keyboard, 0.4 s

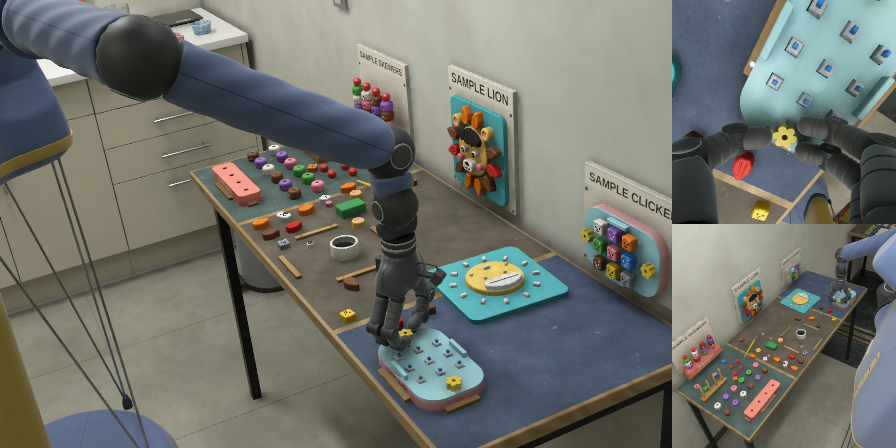R 25 904 1317, -1 100 0, -61 0 -79, 25, tips 0 -24 159, 15 23 160, -15 23 160. Base. Camera 1735, -5 45 89, 99 11 0

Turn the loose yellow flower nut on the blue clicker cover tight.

> q17
